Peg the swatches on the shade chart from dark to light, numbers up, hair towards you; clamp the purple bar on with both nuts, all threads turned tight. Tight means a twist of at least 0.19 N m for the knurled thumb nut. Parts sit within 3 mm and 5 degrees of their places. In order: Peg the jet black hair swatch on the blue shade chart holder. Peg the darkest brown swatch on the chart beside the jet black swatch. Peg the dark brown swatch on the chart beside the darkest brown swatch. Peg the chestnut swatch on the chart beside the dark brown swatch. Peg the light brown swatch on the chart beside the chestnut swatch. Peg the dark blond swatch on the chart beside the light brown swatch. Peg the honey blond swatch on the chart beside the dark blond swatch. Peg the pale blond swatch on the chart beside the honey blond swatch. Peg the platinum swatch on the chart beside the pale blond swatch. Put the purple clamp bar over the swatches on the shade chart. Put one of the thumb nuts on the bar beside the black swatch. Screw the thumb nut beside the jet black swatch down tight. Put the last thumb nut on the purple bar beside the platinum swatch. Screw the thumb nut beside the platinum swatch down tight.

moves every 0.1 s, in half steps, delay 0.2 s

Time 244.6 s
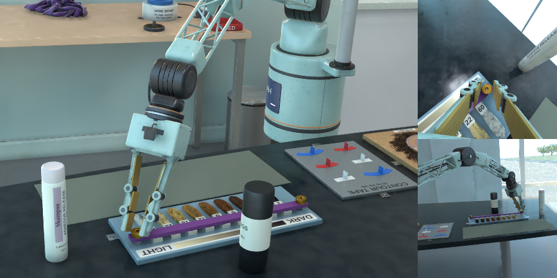C523 R466694581482588457406498535033e527575718

R503502499499454496500
R503502499499462497483
R503502499499476497500
hold
R500500500498508499500
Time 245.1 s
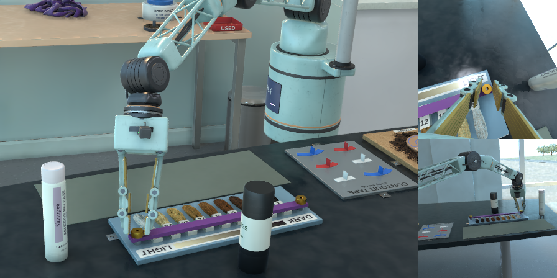C523 R467694581502589454400499495033e518584720

R500500500498526499500
R500500500500540500500
R500500500501546498500
R501500503501548498500
R501498503501550496500
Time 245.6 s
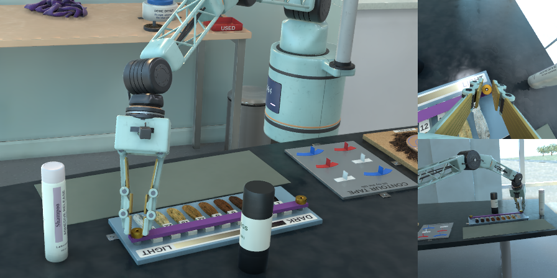C523 R466694581496588453400499507026e520580720

R501498503501550496500
R501498503499548496500
R501498503497548497500
R501500503497552497500
R501500503497552495500
